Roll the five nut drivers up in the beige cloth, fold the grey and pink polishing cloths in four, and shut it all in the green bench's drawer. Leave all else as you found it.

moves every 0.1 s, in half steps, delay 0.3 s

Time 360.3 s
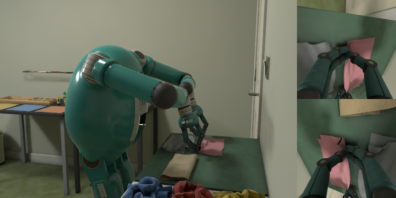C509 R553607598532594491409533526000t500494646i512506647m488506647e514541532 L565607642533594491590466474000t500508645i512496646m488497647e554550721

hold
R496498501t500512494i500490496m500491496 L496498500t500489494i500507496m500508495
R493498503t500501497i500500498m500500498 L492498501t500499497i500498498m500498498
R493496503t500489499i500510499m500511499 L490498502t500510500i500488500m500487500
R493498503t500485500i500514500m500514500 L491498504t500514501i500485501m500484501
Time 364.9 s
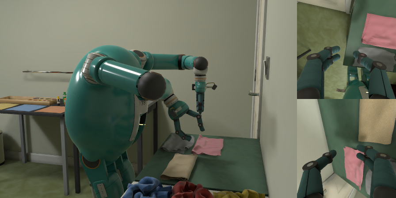C509 R548587580560578482425562522050t500466646i512533647m488533647e503530517 L567581666501600500481500402032t500525646i512476647m488476647e550525739

hold
hold
B499500500
B493503500
B481508500
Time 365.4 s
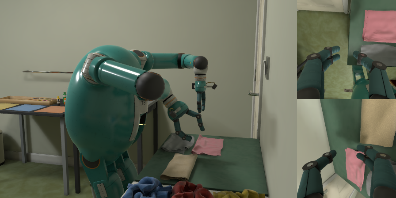C509 R548587579562577482427564522050t500466646i512533647m488533647e502530516 L567581667501600500472500404032t500525646i512476647m488476647e550523739

B468513500
B457517501
B449520501
B445522500
B444523500
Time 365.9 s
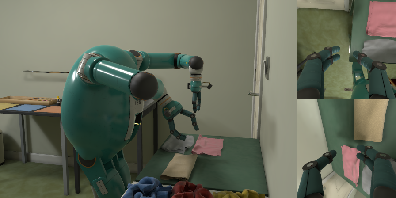C509 R538587587562577482426564522050t500466646i512533647m488533647e492530525 L557581675501600500472500404032t500525646i512476647m488476647e539523748

B448521501
B455518501
B465514500
B477509500
B490504500
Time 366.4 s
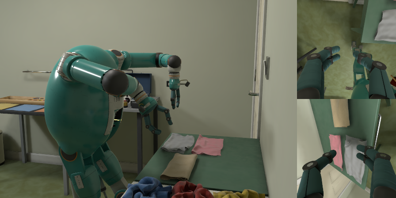C509 R513587607562576482427565521050t500466646i512533647m488533647e468530544 L532581695501600500473500404032t500525646i512476647m488476647e515523767

hold
hold
hold
hold
hold
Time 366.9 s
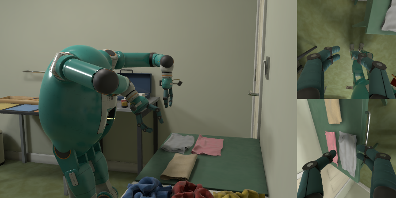C509 R508587610562577482426564521050t500466646i512533647m488533647e463530548 L528581698501600500473500404032t500525646i512476647m488476647e510523771

hold
hold
R489508494499500496500t500504500i500496500m500497500
R479518495499498492500t500505500i500495500m500495500e484532493
R481520512499492492500t500502500i500499500m500499500e466592496
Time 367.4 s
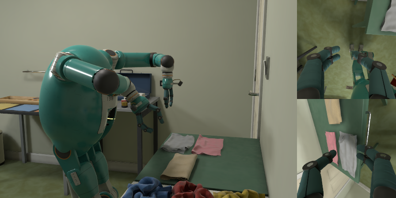C509 R508587611562577482426564521050t500466646i512533647m488533647e463530548 L528581698501600500473500404032t500525646i512476647m488476647e510523771

R489516517500492494500t500504499i500496499m500497499e440648506
R489512494499500496500t500502500i500498500m500498500e410668516
R489512489499502496500t500506499i500496499m500496500e398664536
R493508505500496494500t500510498i500493499m500493499e397662566
R495508504500498494500t500499500i500501500m500499500e393652593
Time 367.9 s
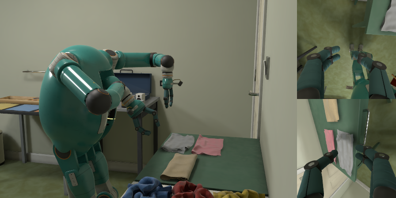C509 R504591611566573484430568519041t500471645i512528646m488529646e450557548 L528581699501600500473500404032t500525646i512476647m488476647e510523771

R487514484499504496500i500502501e383634612
R487514488499502496500m500503501e390608625
R489512500e404584638
R490510495498502494500e411560646
R481530479494504491500e393532600
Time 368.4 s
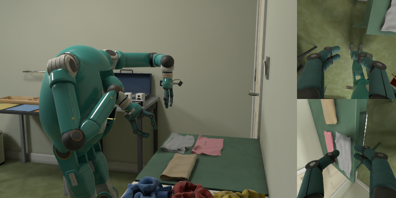C509 R502593609569571483432571520038t500472645i512527647m488527646e421595573 L527581699501600500473500404032t500525646i512476647m488476647e510523771

R472556472492502484500e369502528
R472570472491502478500
R477578475492500475500
R484580476494500472500
R487580477494500472500e414472510
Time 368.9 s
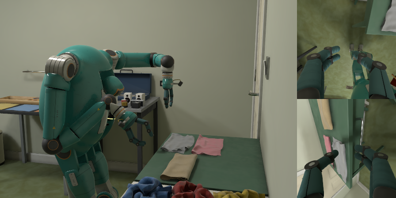C509 R497604603575562477441578517039t500471645i512528647m488528647e391601592 L527581699501600500473500404032t500525646i512476647m488476647e510523771

R496576478494500474500e443484529
R511568479495500476500
R521556483495500481500
R525542486496500484500
R517526493496500491500
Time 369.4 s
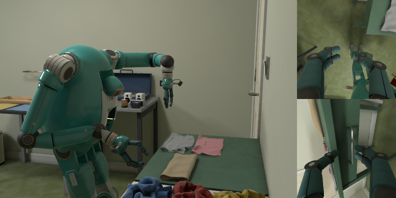C509 R495622598586543474458590512039t500471645i512528647m488528647e373596593 L527581699501600500473500404032t500525646i512476647m488476647e510523771

hold
hold
hold
R500500500
R502500499t500505500i500495500m500495500
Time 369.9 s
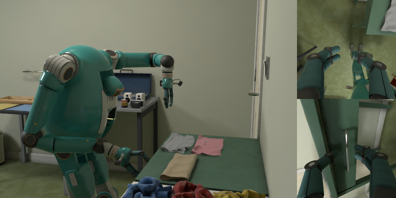C509 R499630596590534473467594509039t500471645i512528647m488528647e373597601 L527581699501600500473500404032t500525646i512476647m488476647e510523771

R509504496
R517508493t500501500i500498500m500499500
R523508493t500505499i500495499m500496499
R527510492502498499500t500501500i500499500m500499500
R529512491
R529512491500500500500
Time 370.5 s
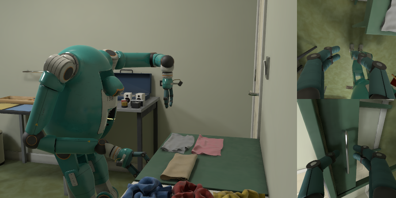C509 R501631595590534473467594509032t500475645i512524647m488524647e375598600 L527581699501600500473500404032t500525646i512476647m488476647e510523771

R523510493
R517508495
R509504496
hold
R500500500
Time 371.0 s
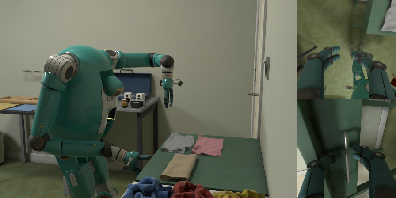C509 R509634593590534474467594510029t500476645i512523647m488523647e383600598 L527581699501600500473500404032t500525646i512476647m488476647e510523771

hold
Rt500504500i500494500m500495500
hold
Rt500504500m500495500
Rt500504500i500494500m500495500
Rt500504500i500494500m500495500
Rt500504500i500494500m500495500
